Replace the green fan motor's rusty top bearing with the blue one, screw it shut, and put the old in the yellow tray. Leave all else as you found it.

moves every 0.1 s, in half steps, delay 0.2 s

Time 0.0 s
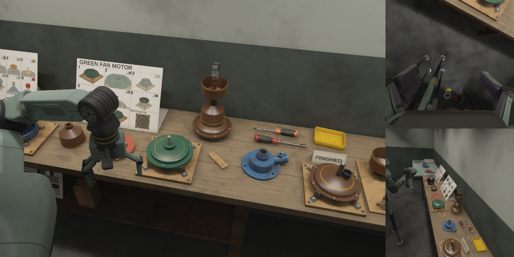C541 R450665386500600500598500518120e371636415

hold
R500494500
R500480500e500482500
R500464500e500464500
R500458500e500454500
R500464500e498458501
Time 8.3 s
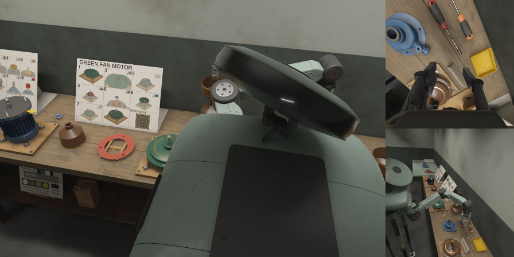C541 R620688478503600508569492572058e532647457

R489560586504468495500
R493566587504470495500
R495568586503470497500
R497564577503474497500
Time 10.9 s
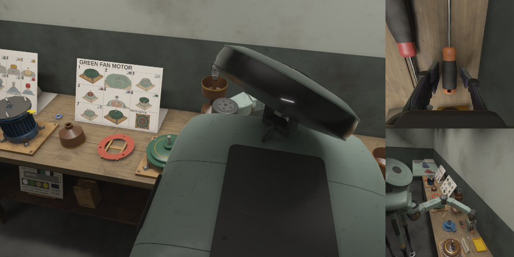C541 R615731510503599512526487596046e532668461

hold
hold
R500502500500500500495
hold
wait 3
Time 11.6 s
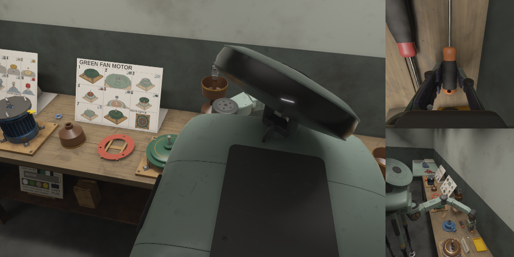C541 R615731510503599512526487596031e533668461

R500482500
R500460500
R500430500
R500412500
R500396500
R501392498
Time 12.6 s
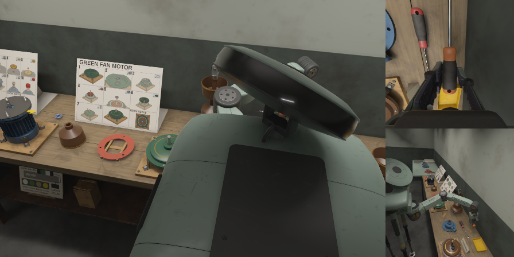C541 R615702510504599512526487596031e534654459

R480396484503498497500
R466402475504496495500e467462481
R451416462505494491500
R437436451506492487500
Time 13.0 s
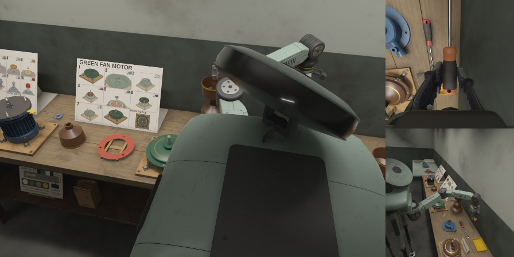C541 R613679508505599513525486596031e534643456

R421466441505492484500
R411486438507492482500
R406498442505492481500
R405500446505490478500
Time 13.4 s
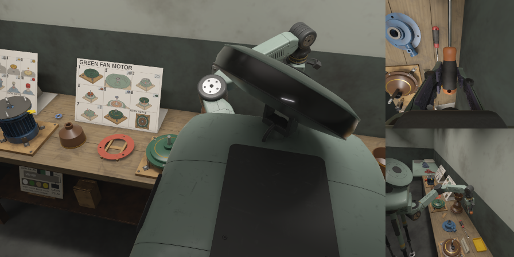C541 R600665498513597519518479596031e517639450

R403502452505490478500
R399502457505490478500
R397500462506490477500
R394500466506488474500
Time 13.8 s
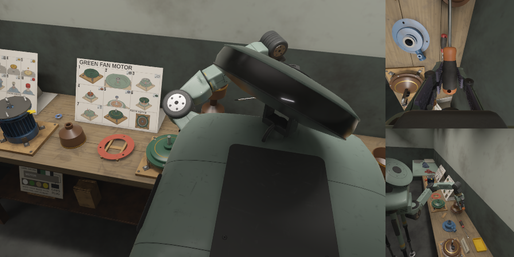C541 R581665487526593525508472596031e491646437

R397502468506490474500
R395502471506490474500
R393500473506490474500
R395500474503490474500
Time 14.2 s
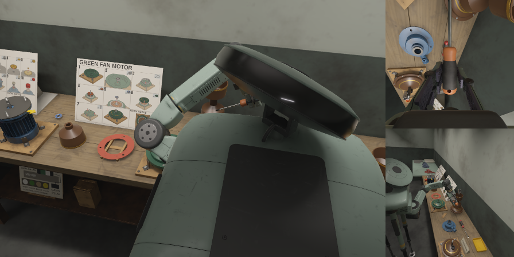C541 R559665480540586532495467594031e471661419

R395500474503490474500
R392500474504490473500
R393498473504492473500
R393500473504492473500
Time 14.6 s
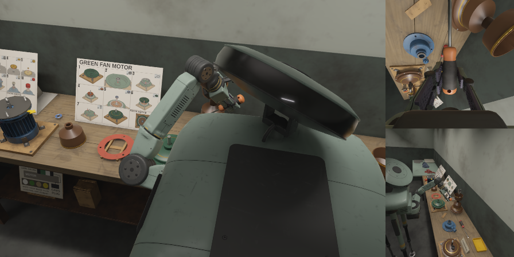C541 R537665474552576539482465592031e462680400

R395500474503492474500
R392498474503492471500
R395498474501494473500
R395498474503494471500
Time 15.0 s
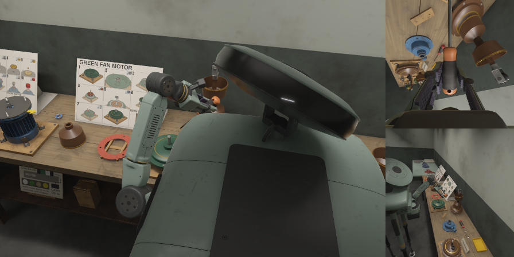C541 R515664469564563545470467589031e461696385

R396498475501494473500
R392498474503494471500
R394498476503494471500
R395500480501496473500
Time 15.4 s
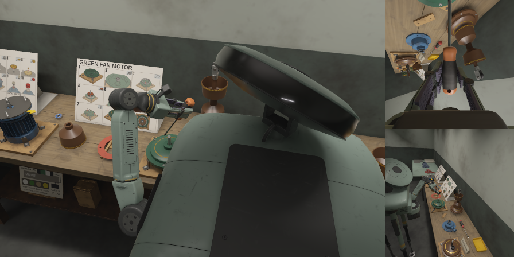C541 R493664463573548549459473587031e463705378

R392498484501496470500
R391498489500496469500
R392498497500496469500
R394498507501498470500
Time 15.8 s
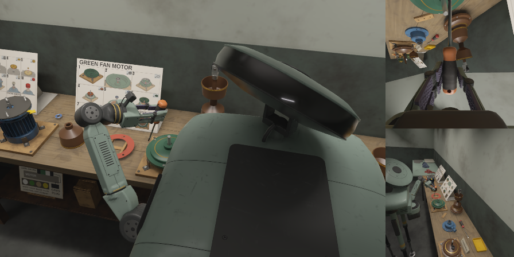C541 R470664458580530552452481586031e463707375

R400508522501498470500
R405522534501498470500
R428554534500500477500
R450582527500500484500
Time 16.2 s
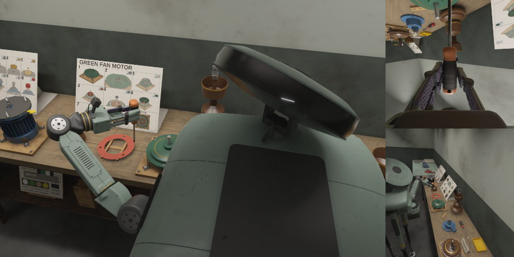C541 R448664459584511553448492585031e462700381

R473594517499498492500
R487588510498498496500
R496572505
R499556502e500510500
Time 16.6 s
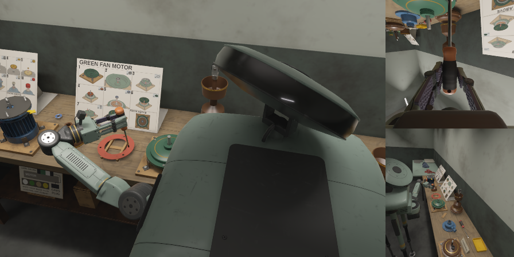C541 R436679464585500553447499585031e462698389

R499534502e499502494
R499518502e498498496
hold
hold
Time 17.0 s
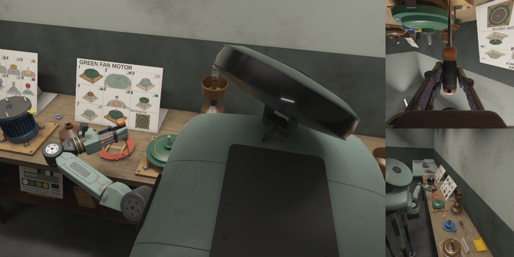C541 R436691465584500554446499584031e463701389

hold
R501510498
R501518498
R500524500
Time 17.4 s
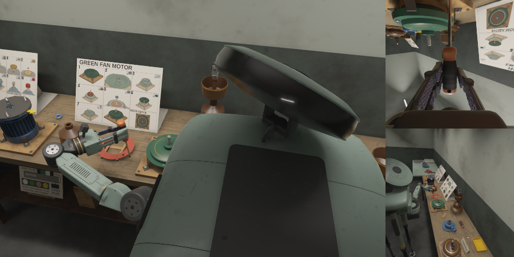C541 R436692465584500554446499584031e463701389

R500522500
R500518500e498498499
R500514500e497498497
R500508500e497498497
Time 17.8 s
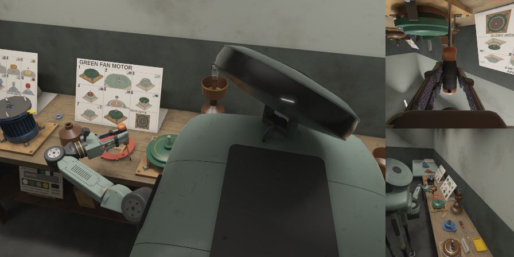C541 R436696465584500554446499584031e463702389

R500506500499500502500
R500506503494500508500
R502506501490500515500
R502506501483500525500
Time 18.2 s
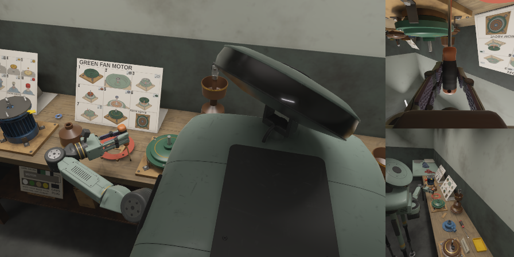C541 R436697465584500554446499584031e463702388

R502504501478500531500
R502504501476500532500e486464476
R502506501476500532500
R502506501477500535500
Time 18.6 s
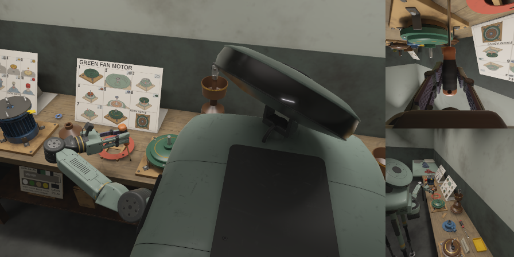C541 R436697465582521553447498584031e462698386

R503506503477500535500e488460477
R503508503477500535500e489454473
R502508501475500534500e492454478
R502510501475500534500e494458485
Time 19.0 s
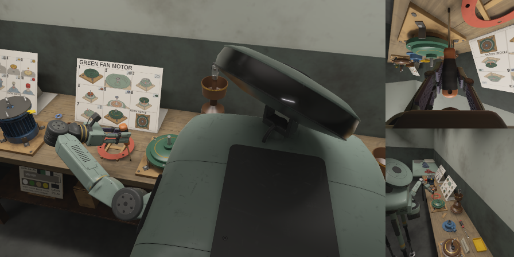C541 R437696465574547548447498585031e459691381

R503510503477500535500e495466491
R503510503477500535500e496466492
R502512504477500535500e496456492
R502512504477500535500e496444489
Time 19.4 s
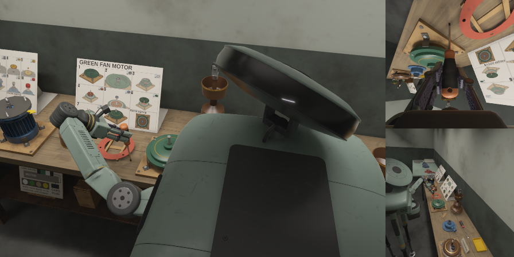C541 R438696466561569539447498585031e457681377

R502514501477498535500e498450493
R502516501477498535500e500454497
R502516501475500534500e502464507
R502516504475500534500e503462513
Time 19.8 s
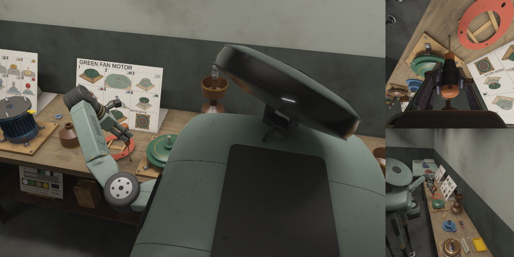C541 R438695466541587527447499585031e457671376

R503516503477500535500
R503516503477500535500
R503516503477500535500
R500516503482500529500
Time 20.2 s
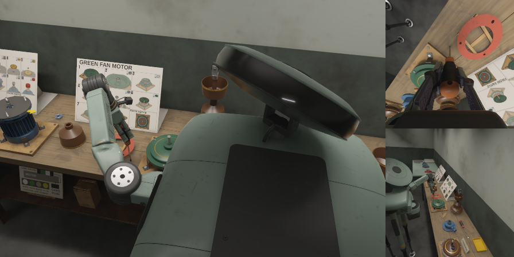C541 R439696466520597513447499585031e458662377

R499516502485500524490e507468511
R499514502491500514500
hold
hold
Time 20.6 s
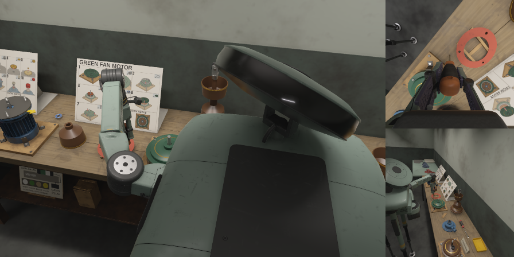C541 R439696467501600501448499585031e459655380

hold
hold
R500494500
R498476496
R495458481499510502500
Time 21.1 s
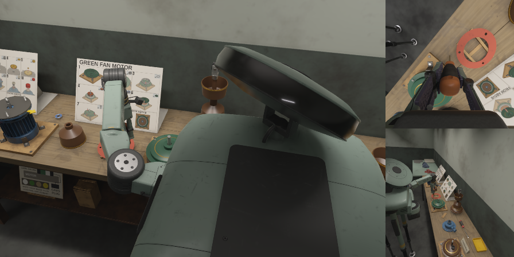C541 R439696467500600501448499585030e459654380

R492452462500522500500
R489460447500530500500e507464457
R485468442498532499500e509462451
R487472443498532499500
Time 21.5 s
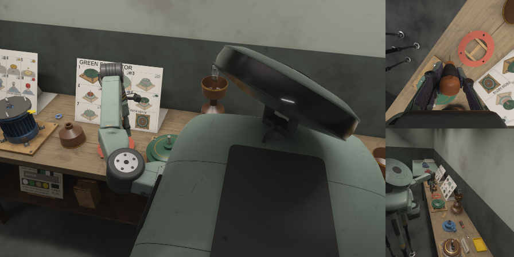C541 R438688461500600501457499590030e460650378

R489476447500528500500
R492482460500522500500
R494488472498516499500
R497494485498510499500
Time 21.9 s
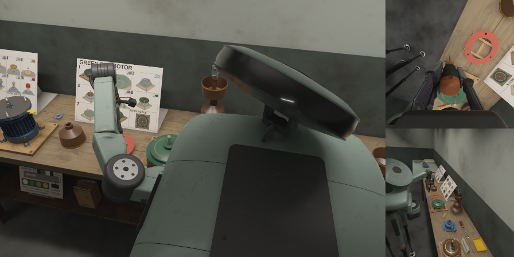C541 R435683450500600501477499597030e461645367

hold
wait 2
B500501500
B500503500
B499506500
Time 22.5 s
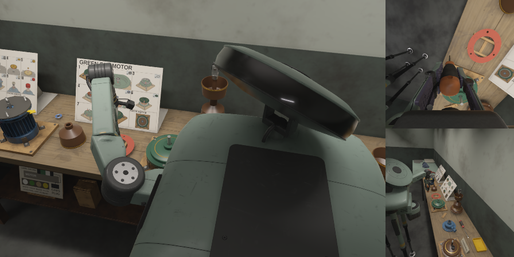C541 R435682447500600500483500598030e462645365

B499509500
B498512500
B498515500
B498518500
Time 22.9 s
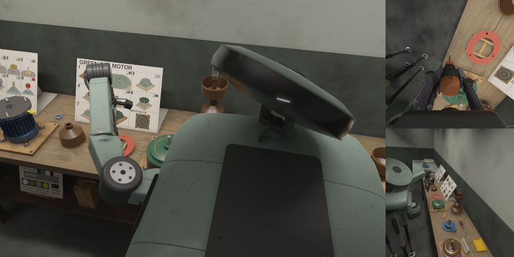C541 R433682447500600500482500598030e459645365

B498522500
B497524500
B496527500
B496529500
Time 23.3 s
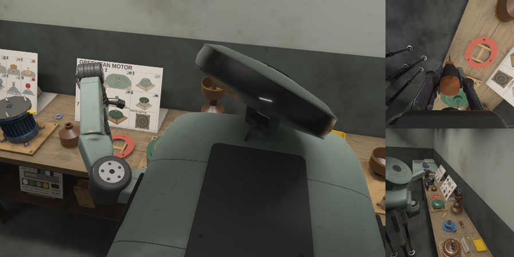C541 R425682448500600500482500598030e452645366

R500498500 B496532500
B496534499
B496536499
B496538500
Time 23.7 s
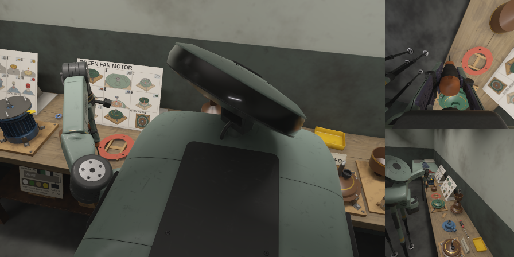C541 R413681449500600500482500598030e440645367

R500500500 B495540500
B495541500
B495543500
B495545500
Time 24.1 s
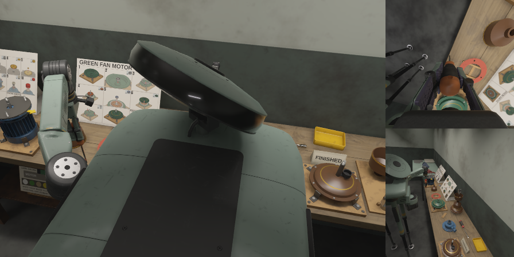C541 R398682451500600500483500598030e425645369

B494546500
B494547500
B494547500
B495547499
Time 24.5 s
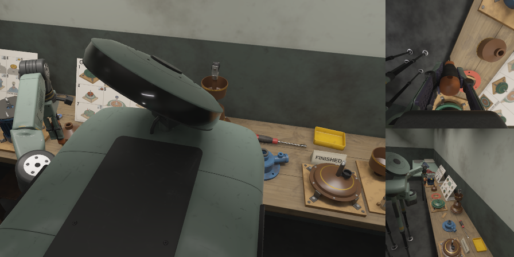C541 R380682453500600500483500598030e406645370

B495547499
B494548500
B494548500
B494547500
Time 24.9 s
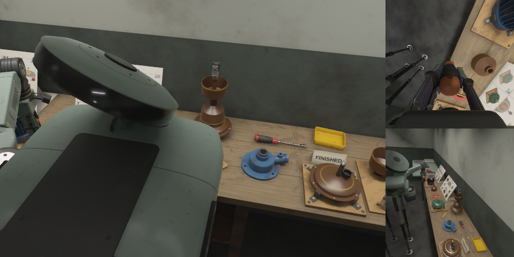C541 R360681455500600500483500599030e387645373

B494547499
B494546500
B495544500
B495544500
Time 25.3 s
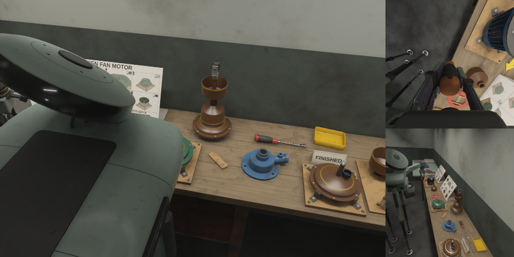C541 R340682457500600500483500599030e367645375

B495542500
B495541500
B495540500
B496537499
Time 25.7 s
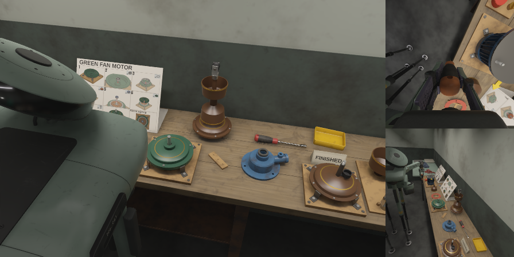C541 R322682459500600500483500599030e349645377

B496534499
B496531500
B496530500
B497528500
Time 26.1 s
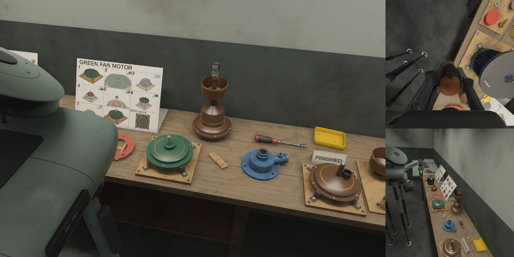C541 R307682461500600500483500599030e333645378

B497525500
B498522500
B498519500
B498516500
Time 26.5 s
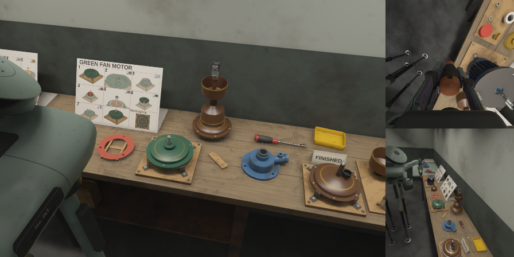C541 R295682462500600500483500599030e322645380

B498513500
B499510500
B499507500
hold
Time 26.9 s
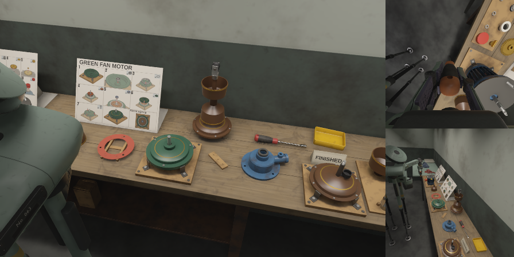C541 R288682463500600500483500599030e315645380

hold
hold
hold
hold
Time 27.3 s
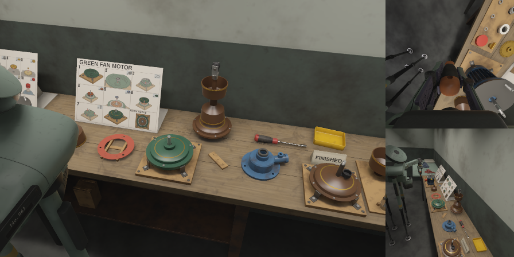C541 R286682463500600500483500599030e313645380

R500478500
R504456501500502500500
R519432502500512500500
R536426503500522500500
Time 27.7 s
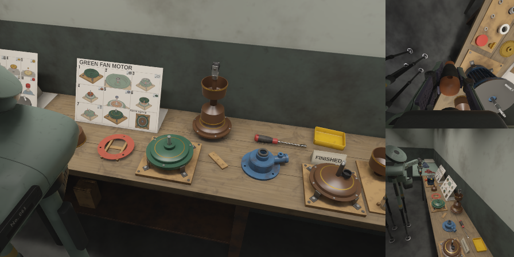C541 R286680463500600500483500599030e313645381

R565432509500540500500e507480511
R591454511500554500500e502496507
R608476512500566500500e503494500
R612492510498568499500e503492503
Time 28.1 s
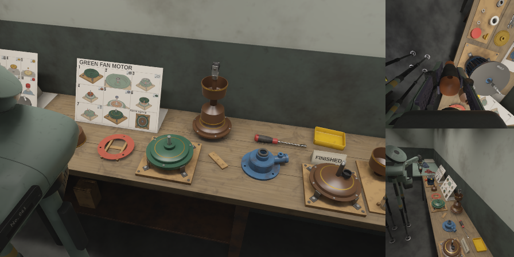C541 R294666464500600500498500600030e315639383

R612498510498570499500e500500510
R614500512500568497500e499502517
R614502512500566497500e502494520
R615500513498564499500e502492530
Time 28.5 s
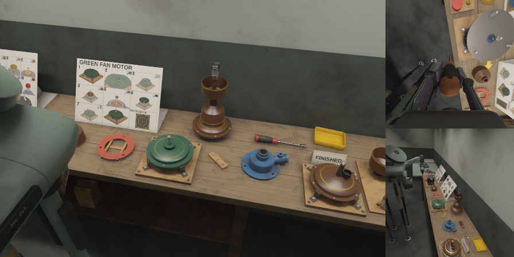C541 R316663466499600500545500589030e315638383

R615500513498560499500e501496540
R617502514500558497500e501500550
R614502515501552498500e505500555
R614500515501550498500e508496563
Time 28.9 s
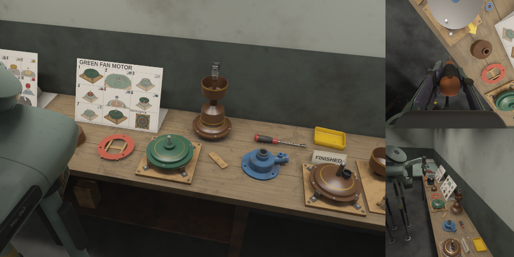C541 R340663469499600500580501560030e316637389

R616500516498548499500e515490568
R611500515498542499500e518492573
R613500516500540497500e521502586
R613500516501538498500
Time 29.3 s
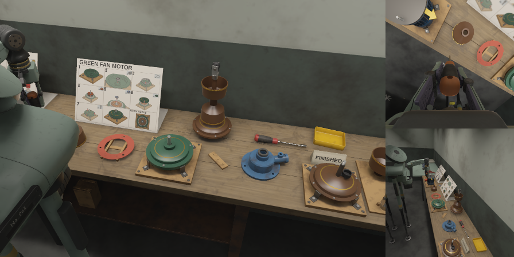C541 R364663472499600500596501528030e318635402

R616500516501536498500
R614500515500536500500
R611500515500536500500e553480578
R613500516501536498500e558480578
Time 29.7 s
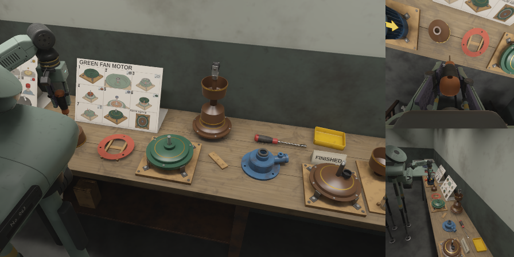C541 R387663475500600500600500500030e324634419

R613500516500534497500e564482574
R613498516500536497500
R610500516501536498500
R613500516501536498500
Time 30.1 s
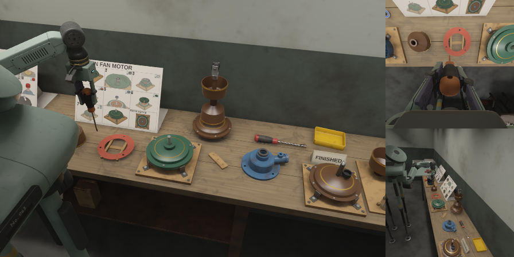C541 R411663478500600500597500475030e336630436

R616500516501536498500e591488565
R613500516501536498500e592494561
R613498516501536498500e600520570
R608502515501534498500e600528565
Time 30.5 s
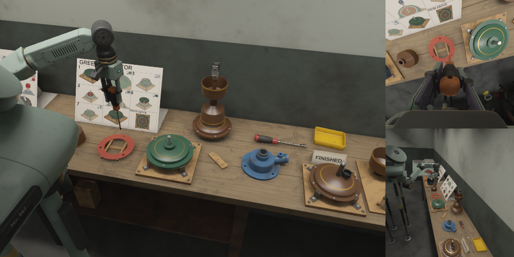C541 R434663481500600499587500451030e353628451

R601514515501532498500
R582526512503526500500
R552538509501516498500
R525542504501506498500
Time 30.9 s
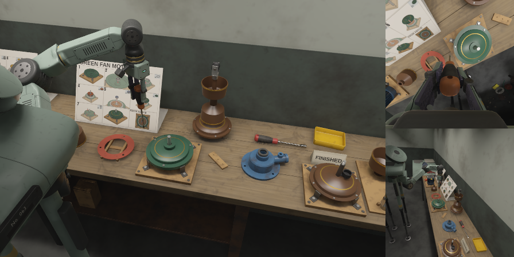C541 R457664484500600499572500431030e374632463

R506534502501502498500
R499518502
hold
R499502502
